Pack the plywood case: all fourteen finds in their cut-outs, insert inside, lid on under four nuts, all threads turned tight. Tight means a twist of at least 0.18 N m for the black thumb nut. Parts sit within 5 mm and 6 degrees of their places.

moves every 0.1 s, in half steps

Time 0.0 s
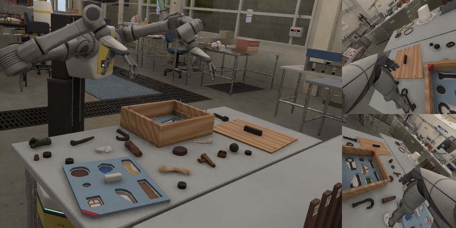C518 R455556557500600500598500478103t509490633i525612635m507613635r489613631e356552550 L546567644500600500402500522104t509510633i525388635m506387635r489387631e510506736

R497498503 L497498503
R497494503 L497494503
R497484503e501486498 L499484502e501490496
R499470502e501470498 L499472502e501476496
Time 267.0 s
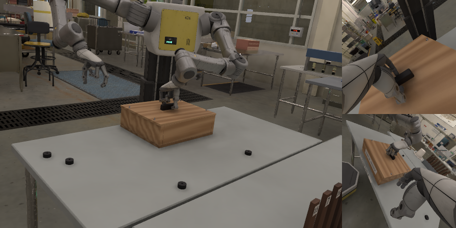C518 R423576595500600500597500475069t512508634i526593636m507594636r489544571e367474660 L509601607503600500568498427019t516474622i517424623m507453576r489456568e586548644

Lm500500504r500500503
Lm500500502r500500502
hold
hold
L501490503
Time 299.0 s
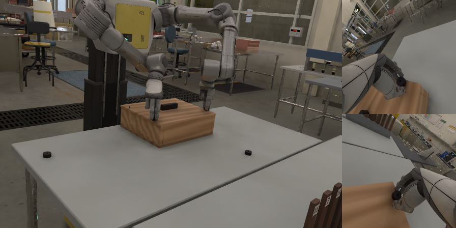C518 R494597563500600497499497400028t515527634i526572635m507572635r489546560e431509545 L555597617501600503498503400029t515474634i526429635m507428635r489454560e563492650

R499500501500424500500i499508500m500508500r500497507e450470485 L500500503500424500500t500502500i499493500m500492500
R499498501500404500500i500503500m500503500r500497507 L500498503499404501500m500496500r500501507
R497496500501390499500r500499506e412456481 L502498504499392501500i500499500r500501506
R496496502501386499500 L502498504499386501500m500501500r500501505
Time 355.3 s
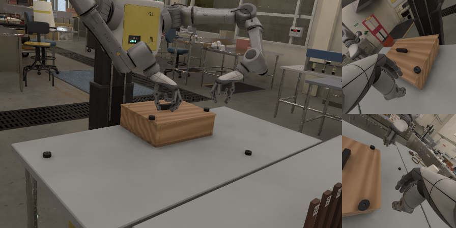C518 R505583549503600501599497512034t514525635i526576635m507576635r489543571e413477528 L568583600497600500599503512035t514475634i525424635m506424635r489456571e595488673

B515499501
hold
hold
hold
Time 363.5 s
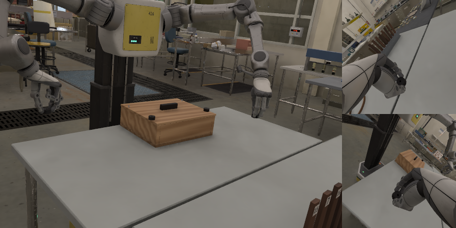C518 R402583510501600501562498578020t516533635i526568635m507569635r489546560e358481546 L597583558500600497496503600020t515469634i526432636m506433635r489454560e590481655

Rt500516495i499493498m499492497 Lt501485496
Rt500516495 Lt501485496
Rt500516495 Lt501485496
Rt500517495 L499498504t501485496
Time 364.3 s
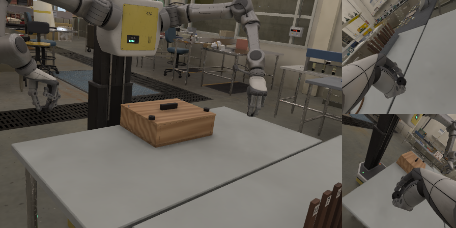C518 R397583516501600502562498578020t516533635i526568635m506569635r489546560e353480552 L592583564500600498496502600020t515469634i526432636m506433635r489454560e586480661

Rt500516495 Lt501485496 B448502500
Rt500516495 Lt501485496m500506498 B440502500
Rt500516495 Lt501485496 B436502500
Rt499516495 Lt501485496 B434501500
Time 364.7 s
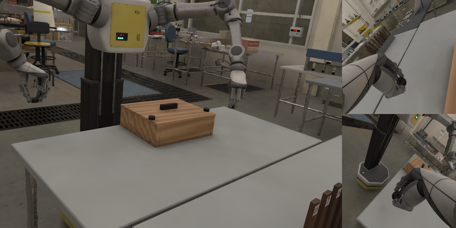C518 R382582533501600501562498578020t516532634i526568635m506569635r489546560e338481570 L577582582500600498496502600020t515469634i526432636m507432635r489454560e570480679

Rt499516495 Lt501485496 B435501500
Rt499516495 Lt501485496 B438502500
Rt499516495 Lt501485496 B444502500
Rt499516495 Lt501485496 B452501500
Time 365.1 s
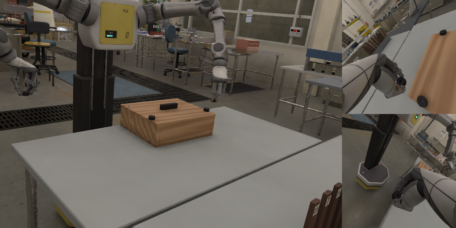C518 R363582555501600501562498578020t516532634i526568635m506569635r489546560e321481590 L558582604500600497496503600020t515469634i526432636m507432635r489454560e553481698

Rt499516496 Lt501485496 B462501500
Rt499516496 Lt501485496 B474501500
Rt499516496 Lt501485496 B487500500
Rt499517495 Lt501485496
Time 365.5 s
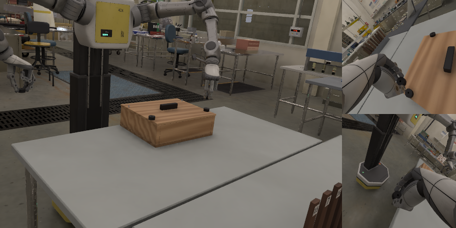C518 R357582562501600501562498578020t515532635i526568635m506569635r489546560e314481598 L552582611500600497496503600020t515469634i526432636m507432635r489454560e545481707

Rt499517495 Lt501485496
Rt499517495 Lt501485496
Rt499516495 Lt501485496
Rt499516495 Lt501485496
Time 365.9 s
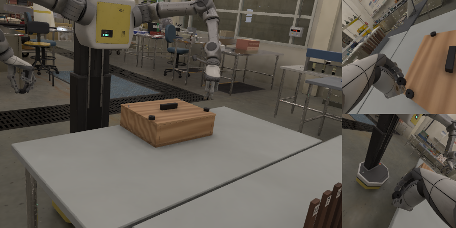C518 R358582562501600501562498578020t516532635i526568635m506569635r489546560e313481599 L553582610500600498496502600020t515469634i526432636m507432635r489454560e545481707

Rt498516495
Rt498516495
Rt498516495
Rt498516495
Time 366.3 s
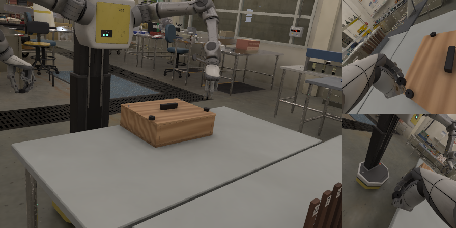C518 R358582562501600501562498578020t516532634i526568635m506569635r489546560e313481599 L553582610500600498496502600020t515469634i526432636m507432635r489454560e545481707

Rt498516495
R502496504t498516495 L497496506
R509496508500496500500t498516495 L494498513500496500500
R522498512500492500500t498516496 L487500523500490500500
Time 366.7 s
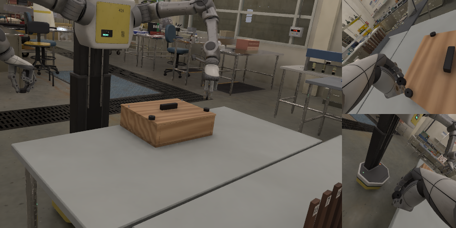C518 R359582562501600502560498580020t516532634i526568635m506569635r489546560e313481598 L552582612500600498494502600020t515469634i526432636m507432635r489454560e545480708

R539500516500486500500t498516496 L476502538500482500500
R558500523500478500500t498516496 L466502553500476500500t502484495i498510497m500507497
R578500530500470500500t498516495 L457504569500468500500t502481495m500508497
R592498535500464500500t498516495 L450506579500462500500t502479493i498512496m500509496
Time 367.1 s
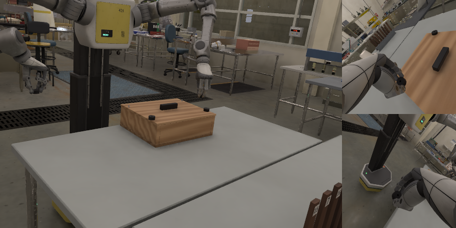C518 R372583567501600502546498589020t516532635i526568635m506569635r489546560e318482594 L544583623501600497474503597020t515469634i526432636m507432635r489454560e546474713

R602500539500462500500t498516495 L446506581500460500500t502479493e513496536
R607500540500460500500t498518495i499492498m500491497 L445506582500462500500t502479493e524524548
R611500541501458499500t498520494i498491497m500490496 L448508585501462501500t502480494e527542551
R610500540501458499500t498522493i498490497m500489496 L450506579501462501500t502480494e525552547
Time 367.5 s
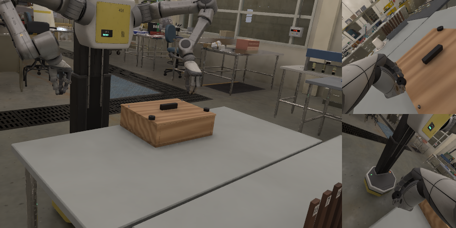C518 R395583575501600502517498599020t516533635i526568635m507569635r489546560e332485585 L533584640501600497448503585020t515468634i526432636m507433635r489454560e551477723

R610502540500460500500t498522492e604514457 L454506569501466501500t502480494e517548532
R607500540500460500500t498522493 L463504556501474499500t503479494
R607500540500460500500t497518494i499491497m500491496 L476504538501482499500t503479494
R607502540500460500500t497517495 L486502522500490500500t503479493m499509497
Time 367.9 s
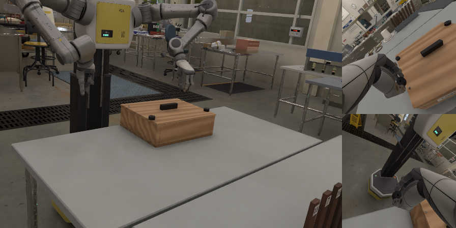C518 R415584582500600502491498600020t516533634i526568635m507569636r489546560e354488577 L527585650502600498435503576020t515468634i526432636m507433635r489454560e553484728

R608500541501460499500t497519494m500490496 L493500510t503480494
R610500540500458497500t498522493i498490497m500489496 L497500506501500501500t502486496i498509497m499506498
R608502541499458499500t498523493e633518499 Lt502486496
R607500540499460499500t498522493i498491497m499490496e635514509 L499498501
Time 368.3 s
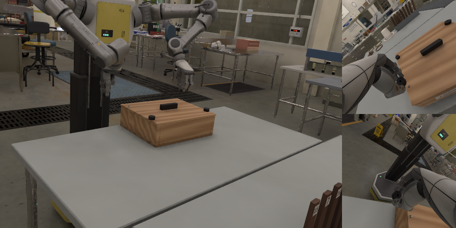C518 R441585591499600502458497591020t516532635i526568635m508569635r489546560e379492575 L526585651502600498433502575020t515469634i526432635m506433635r489454560e553484728

R602500539500462500500t497517495i499493498m499492497 Lt502485496
R592500535500464500500t497517495
R576500529499470499500t497516495
R558500523499478499500t497516495
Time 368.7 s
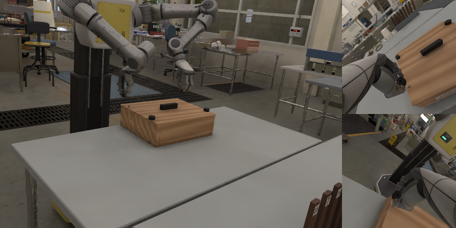C518 R459585597498600502438497578020t516532635i526568635m507569635r489546560e403495579 L526586651502600498433502575020t515469634i526432635m506433635r489454560e553484728

R536500517499486499500t497516495
R519498509499492499500t497516495
R507498504t497516495
R500498503500498500500t497516495
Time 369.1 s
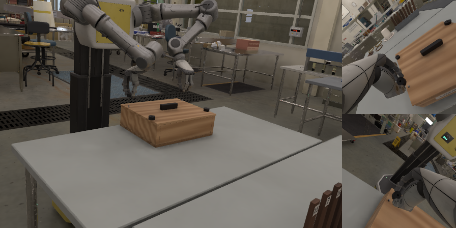C518 R464585599499600502434498575020t516532634i526568635m507569635r489546560e410496582 L526585651502600498433502575020t515469634i526432635m506433635r489454560e553484728

Rt497516495 L499498501
Rt497516495
Rt497516495
Rt497516496
R496500499t496516496 L497498500
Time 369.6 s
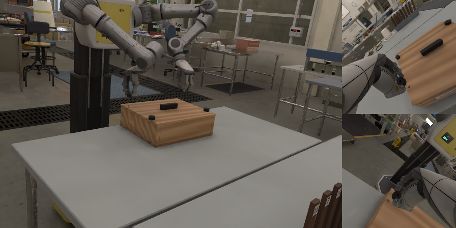C518 R463585599498600502433497574020t515532635i526568635m507569635r489546560e410496582 L526585651502600498433502575020t515469634i526432635m506433635r489454560e553484728

Rt496516496
Rt496516495
Rt496516495
Rt496516495
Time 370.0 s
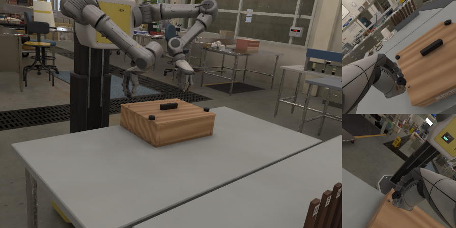C518 R463586599498600502433497574020t515532635i526568635m507569635r489546560e410496582 L526585651502600498433502575020t515469634i526432635m506433635r489454560e553484728

Rt496516495
Rt496516495e512490505
Rt496516495e519476509
Rt496516495e528464514
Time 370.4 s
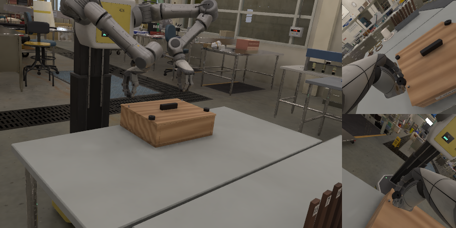C518 R463586599498600502433497574020t515532635i526568635m507569635r489546560e411494582 L526585651502600498433502575020t515469634i526432635m506433635r489454560e553484728

Rt496516495e529466516
Rt496516495e525472514 L499498501
Rt496516495
Rt496516495
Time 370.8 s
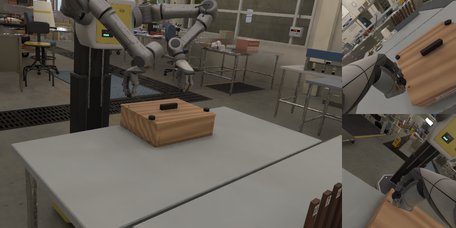C518 R463585599498600502433497574020t515532634i526568635m507569635r489546560e415487585 L526586651502600498433502575020t515469634i526432635m506433635r489454560e553484728

Rt496516496
Rt496516496
Rt496516495
R496500502t496516495 L499502501
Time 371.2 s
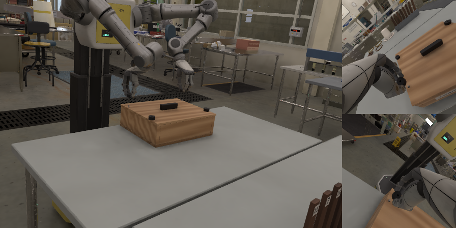C518 R463586599498600502433497574020t515532635i526568635m507569635r489546560e415487585 L526586651502600498433502575020t515469634i526432635m506433635r489454560e553484728

R496506502t496516495 L500508500499500499500
R496518502t496516495 L499518499
R496530502t496516495 L499530499
R497536503t496516495 L499536501
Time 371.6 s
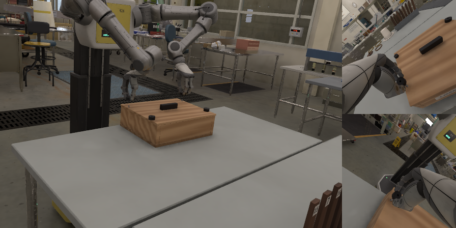C518 R463589599498600502433497574020t515532635i526568635m507569635r489546560e416490585 L526589650502600498433503575020t515469634i526432635m506433635r489454560e553488727

R499532501t496516495 L499534501e498524485
R499526501t496516496 L499526501e498520487
R497518500t496516496 L497518500
R496514502t496516495 L497512503
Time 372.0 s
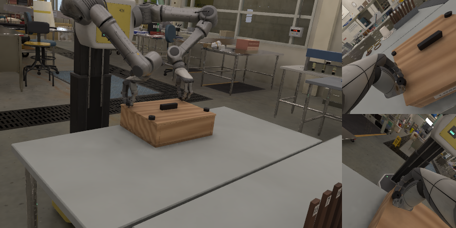C518 R463596599498600502433497574020t515532635i526568635m507569635r489546560e417494585 L526596650502600498433503575020t515469634i526432635m506433635r489454560e553493725

R497510503t496516495 L499508501
R499506501500514500500t496516495 L499506501500512500500
R497502500500542500500t496517495 L497502500500540500500
R496500502499570499500t496518495i498492498m500491497 L497500500500570500500t502484495e513504560
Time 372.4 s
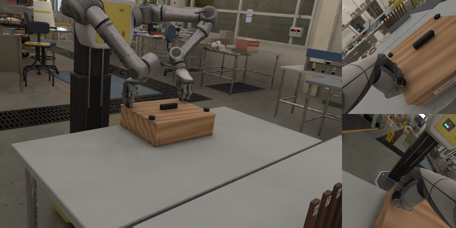C518 R463597599498600502449497586020t515532635i526568635m507569635r489546560e414496584 L526597650502600498449503586020t515469634i526433635m506433635r489454560e554493728

R496500502499590499500t497520494i498491497m500490496 L500500500500592500500t502481494i498510497m500507497
R496500502501602499500t497523493i498490497m499489496e414500470 L500500500499602501500t502479494i498511497m500508497
R497500500501606499500t497523492m499490496 L497500500499606501500t503478493i498511496m500508497
R497500500501606499500t497523492i499491497 L497498500499606501500t503478493
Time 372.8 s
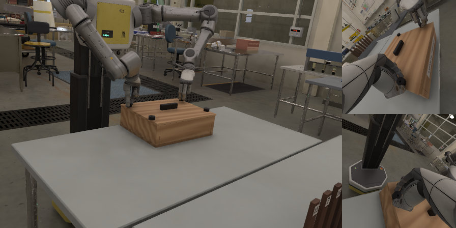C518 R463597599500600502519499598019t515532635i526567635m507568635r489546560e397495578 L526597650500600497519503598020t515469634i525433635m506433635r489454560e556492738

R497500500501606499500t497523492 L497500500499606501500t502478493
R496500502500606497500t497523493i498491497 L497500500500606500500t502478493e497520462
R496500502500606497500t497523493 L497500500501606501500t502478493
R496500502500606497500t497523493 L497500500501606501500t502478493
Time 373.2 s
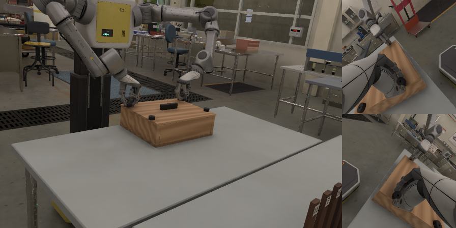C518 R463597599501600501575499566019t515532635i526567635m507568635r489546560e379492575 L526597650499600498576503565019t515469634i525433635m506434635r489454560e555494732

R496500502500606497500t497523493 L497500500501606501500t502478493
R499500501500608497500t497523493 L497500500501606501500t502478493
R499500501500608497500t497522493 L497500500501606501500t502478493
R499500501500606500500t497523492e527514500 L497500500501606499500t502478493
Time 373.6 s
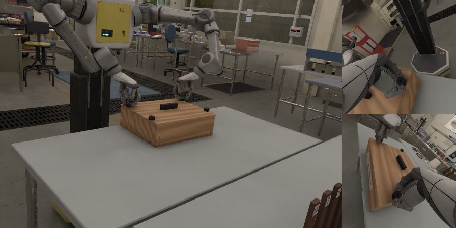C518 R463597599503600500599498485019t515532635i526567635m507569635r489546560e374491575 L526597650496600499599503485019t515469634i525433635m506434635r489454560e550498714

R499500501500606500500t497523493 L496500502501606499500t502478493
R499498501497606500500t497523493e561532501 L496500502501606499500t502479493e447504401
R499498501497606500500t497523493e581532506 L496498502501606499500t502478493
R499500501497606500500t496523492 L496500502501606499500t502478493
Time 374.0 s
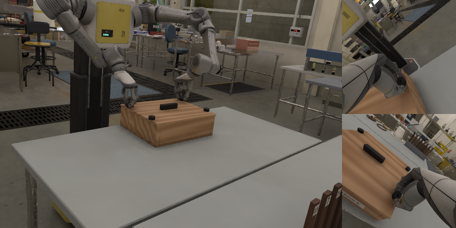C518 R463597599502600499561498421019t515532635i526567635m507569635r489546560e385496575 L526597650497600501562502421019t515469634i525432635m506433635r489454560e541498696

R499500501497606500500t496523492e593538517 L496500502503606497500t502479493
R499498501497600503500t496523492 L496498502503600497500t502479493
R499498501497588503500t496523493 L497498503501588499500t502479493
R496498502497566503500t496523493e550522516 L497498503501566499500t502479493
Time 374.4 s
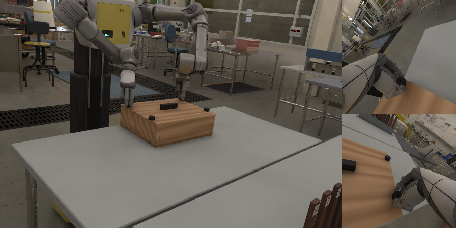C518 R463597599501600498504498400019t515532635i526567635m507569635r489546560e401504579 L526597650499600502505502400019t515468634i525432635m506433635r489454560e532493686

R496498502499534501500t496523493 L497498503501534499500t502479493
Rt496523493 L497498503501510499500t502479493
Rt496523492 Lt501479493
Rt496523492 Lt501479493
Rt497513497i499495499m500494498 L499498501t501488497i499506498m500504498
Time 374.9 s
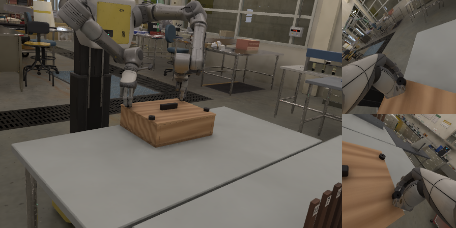C518 R463597599500600498489498401020t515532635i526567635m507569635r489546560e404504580 L526597650500600503490503401019t515469634i525432635m506433635r489454560e531491684

Rt500501500i500499500m500499500 Lt500499500i500501500m500501500
R496500502t500499500i500501500m500501500 L499498499t500501500i500499500m500499500
hold
R497500503500498500500t500500499i500501500m500501500 Lt500501500i500499500m500499500
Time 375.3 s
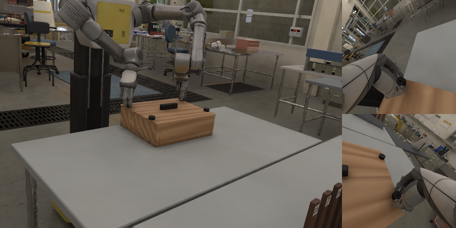C518 R463597599500600498489498401023t515530635i526569635m507570636r489546560e404504580 L526597650500600503490503401023t515470634i525430635m506431635r489454560e530491684

R499500501500496500500t500499500i500501500m500501500 L499498501500498500500
R497500500500482500500t499496500i500505500m500505500 L499498501500484500500t499504500i500496500m500496500
R496498502500454500500t499493500i499509500m500507500r500498505 L500498503500454500500t499504500i500494500m500492500r500502505
R497498503500424500500t499493499i499507500m500505500 L500498503500424500500i500494500m500492500
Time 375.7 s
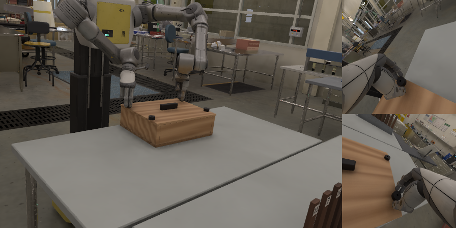C518 R463597599500600498511498401034t514525635i526576635m507576636r489545563e401503579 L526597650500600503512503401032t515474634i525425636m506425635r489455562e532493685

R499498501500402500500t500498500i500502500m500501500r500499507e431466481 L500500503500402500500i500497500m500496500r500500507
R499498501501390499500t500501500r500499506e414456482 L500500503499392501500r500501506
R497496503501384499500r500499505e406456485 L502500504499386501500m500501500r500501505
R496496502501382499500r500499503e410462492 L503498506499384501500r500501504
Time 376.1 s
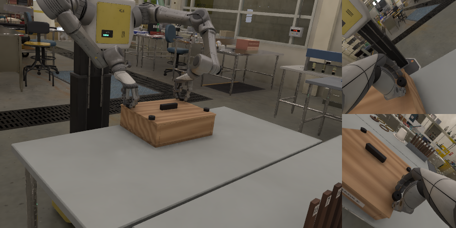C518 R463597599501600498578498438035t514525634i526576635m507576636r489544570e386496576 L526597650498600503579503439035t514475634i525423636m506423635r489456570e541499696

R496496502501382499500r500500502 L503498506497384500500
R497498500501384499500e445476498 L500500506497386500500
R497496500503384497500 L500498506499386501500
R497498500503384500500 L499498504499386501500
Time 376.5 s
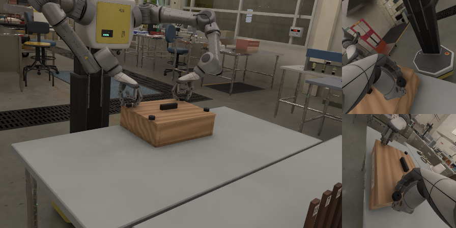C518 R463597599502600500599498516035t514525634i526576635m507576636r489544571e374490575 L526597650498600501599502516035t514475634i525423636m506424635r489456571e551499717

R496498499503384500500 L499498504497384500500
R499498499503384500500 L499498504497384500500
R499498499501384501500 L499496504496386502500
R500498500500384500500 L496496504497386500500
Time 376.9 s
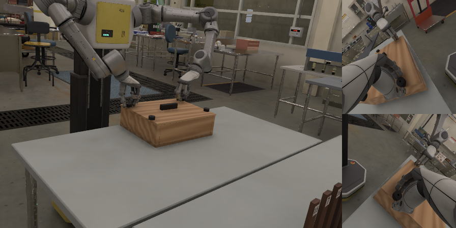C518 R463597599502600502555498584035t514525634i526576635m507576636r489544571e382493575 L526597650498600498554502584035t514475634i525423636m506424635r489456571e556494735

R500498500500384500500 L494496503497386500500
R499498501500384503500 L494496500497384500500e496480486
R499496501500386503500 L496498502499386499500e497508476
R500496503500384503500 L497500506500386497500
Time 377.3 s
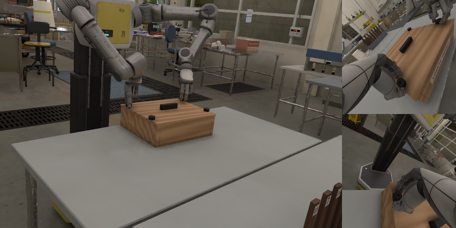C518 R463598599501600503486497599035t514525634i526576635m507576636r489544571e402496579 L526597649499600497485503599035t514475634i525423636m506424635r489456571e555490735

R500496503499384501500 L496500504500386497500
R500498503497384503500 L494500503501386499500e482538416
R499498501497384503500 L494498503503386497500
R499498501497390503500t501504500i500497500m500496500 L494496500503392497500t500497500i500504500m500503500e470534402
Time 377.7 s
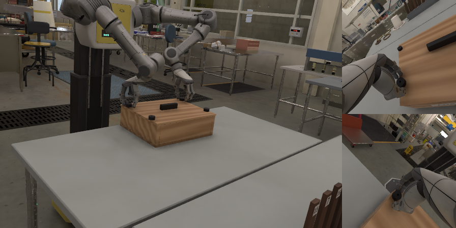C518 R463598599499600502412498548034t514525634i526576635m507576636r489544571e421495587 L526597650501600498412502547035t514475634i525424636m506424635r489456571e552498721

R497496500499404501500t501506500i500495500m500494500 L493498502503406497500t501496500i500505500m500505500
R499496501499428501500m500494500 L494496500503430497500t501496500i500505500m500505500
R497496503499462501500t501505500i500495500m500494500 L496498502503462497500t501496500i500506500m500505500
Rt501504500i500495500m500500499 L496498502i500505500m500505500
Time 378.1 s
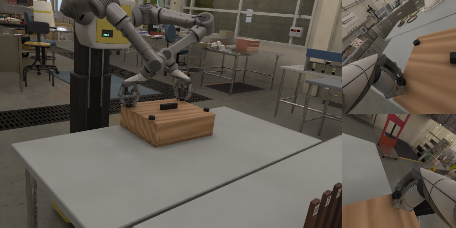C518 R463597599498600501400498508023t515531635i526571636m507570636r489544571e429491592 L526597650502600499400502507024t515470634i526430636m506430636r489456571e548503711

R497498500499498501500t500500499i500495500 Lt501497500i500506500m500505500
R499498499499514501500t500503499i499499500m500496499 L497498500501514499500t500499500i500502499m500501499e500494500
R499498499500544500500t500505499i499499499r500500497 L497498500500546500500t500496499i499503499m500502499r500500498
R497498500500576500500e471526479 L497498500500576500500t500496499r500500497e521474549
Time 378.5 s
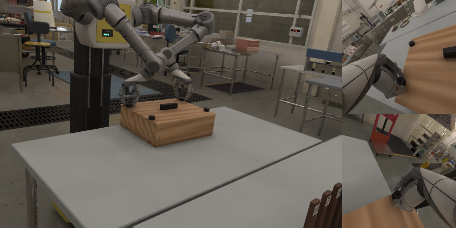C518 R463597599497600501404497528022t515531634i526570636m507570636r489544570e428492591 L526597650503600500404503528022t515470634i526431636m506431635r489456570e549502712

R497498500500598500500i500497499r500500497 L497498503499598499500t500495499i500504499m500503499e528468571
R499500499501610499500r500501497 L499498501497610500500t500496499i500504499r500500497e525462582
R496500499500614497500 L497498503499614501500r500500497
R496500499500616497500 L497498503499616501500r500499497
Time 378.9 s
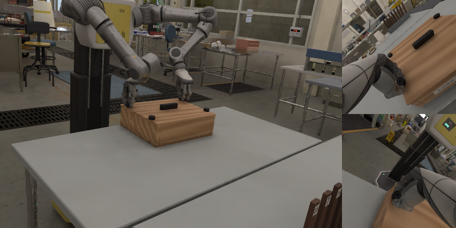C518 R463597599498600501443498582022t515531634i526570635m507570636r489545566e415496584 L526597650502600498443503582022t515470634i526432636m506432635r489456567e554494728

R496498499501616499500 L499498501499616501500e512478567
R496498499501616499500 L499498501499614501500
R494500500501616499500 L499498501500616503500
R494500500500616497500e394488480 L500498503500616503500
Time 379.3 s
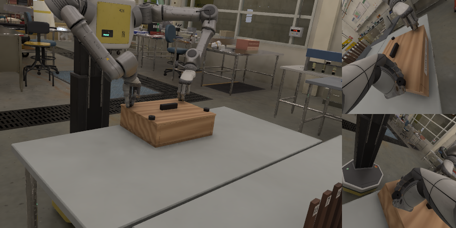C518 R463597599500600502533498594022t515531635i526569635m507569636r489545566e393496577 L526598650500600497533503594022t515470634i526432635m506432635r489455565e556491737

R494500500500616497500 L500498503500614503500
R494498500500616497500 L500498500500614503500
R494498503500616497500 L500498500501614501500
R494500503500614497500 L500498500501614501500
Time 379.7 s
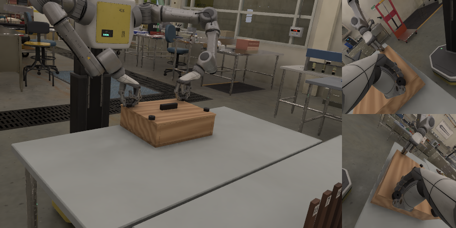C518 R463597599501600501592498539022t515531635i526569635m507569636r489545566e376491575 L526598650498600498592503538022t515470634i526432636m506432635r489455565e554495728

R497498503500614497500 L499498499501614501500
R497498503500616497500 L499498499503612500500
R499498504499616499500e525530499 L499498499501614499500
R496500504497614500500 L499498499501614499500
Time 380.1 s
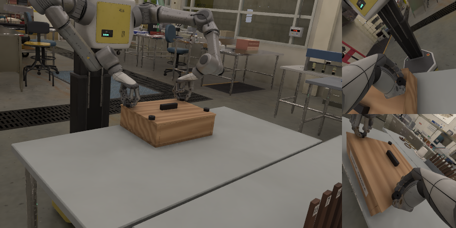C518 R463597599503600500591498458022t515530635i526569635m507569636r489545566e376492575 L526598650497600500591503458022t515470634i526432636m506432635r489455565e547499707

R496500504499614501500 L497498500501614499500
R497500506499616501500e588550510 L496498499501614499500e442488409
R499500504496616502500 L496498499501614499500
R499498504494608503500e597542521 L496498499503608497500
